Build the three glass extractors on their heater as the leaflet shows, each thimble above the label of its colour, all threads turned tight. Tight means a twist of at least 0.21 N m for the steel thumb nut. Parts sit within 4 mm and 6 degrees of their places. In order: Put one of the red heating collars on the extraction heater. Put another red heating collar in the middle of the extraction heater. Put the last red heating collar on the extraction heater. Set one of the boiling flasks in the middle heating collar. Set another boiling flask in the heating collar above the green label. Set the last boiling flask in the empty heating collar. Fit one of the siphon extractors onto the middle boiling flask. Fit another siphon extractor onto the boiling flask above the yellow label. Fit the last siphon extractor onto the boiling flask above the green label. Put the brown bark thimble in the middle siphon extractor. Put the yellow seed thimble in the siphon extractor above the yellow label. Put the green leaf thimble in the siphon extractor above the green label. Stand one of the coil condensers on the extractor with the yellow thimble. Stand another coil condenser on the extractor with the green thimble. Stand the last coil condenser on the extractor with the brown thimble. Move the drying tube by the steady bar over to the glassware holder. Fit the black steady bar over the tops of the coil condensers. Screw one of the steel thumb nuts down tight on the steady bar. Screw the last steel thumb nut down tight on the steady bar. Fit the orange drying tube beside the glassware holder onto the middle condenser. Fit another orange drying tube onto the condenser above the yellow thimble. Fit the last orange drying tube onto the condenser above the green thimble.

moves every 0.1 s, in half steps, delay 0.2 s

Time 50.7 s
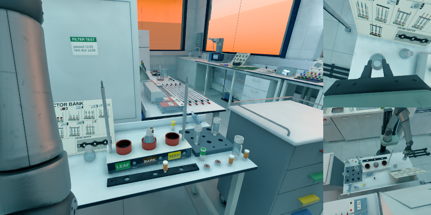C521 R382599394482594530585500553028e438484327

R614472490500512500500
R616478498500510500500
R618484504499508498500
R616490509499506498500
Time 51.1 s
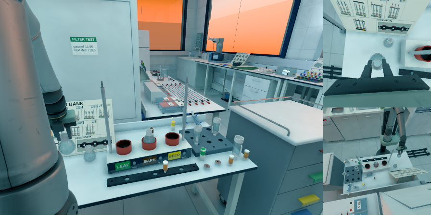C521 R406591390485594531590500543028e445479308

R616496516
R616498525500498500500
R607500538500492500500
R593504550501484497500
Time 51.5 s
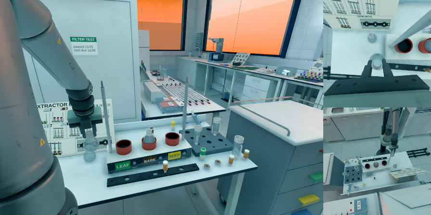C521 R432588392486594531592501539028e448479302

R568510567501474497500
R539514577500464500500
R517522578500462500500
R507528568502466499500
